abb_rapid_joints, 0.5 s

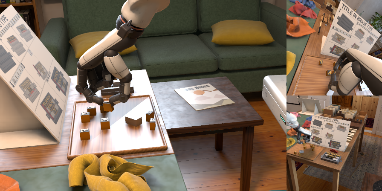R joints -17 14 113 -46 37 56, 626 123 68, -8 4 -100, 94 -34 -9, 5, tips 25 47 155, 25 85 157, 9 63 90, -14 59 80, -31 59 73. Torso joints 431. Camera 503 997 474, 4 -91 -40, -100 -2 -5
MoveAbsJ [-16.9,13.8,113.1,-45.9,36.7,55.7], vmax, fine, tool0;
g_MoveTo 5.2;
Set_thumb [24.6,47.2,154.9];
Set_index [25.2,84.8,156.7];
Set_middle [9.0,62.6,90.1];
Set_ring [-14.4,58.8,80.2];
Set_little [-30.8,58.5,72.9];
Set_torso [430.5];

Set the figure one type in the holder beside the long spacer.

MoveAbsJ [0.9,11.6,114.9,-15.5,29.6,7.8], vmax, fine, tool0;
g_MoveTo 0.0;
Set_thumb [25.4,55.9,150.8];
Set_index [26.4,78.3,152.7];
Set_middle [9.0,63.9,88.9];
Set_ring [-14.2,60.6,79.2];
Set_little [-30.4,58.9,72.2];
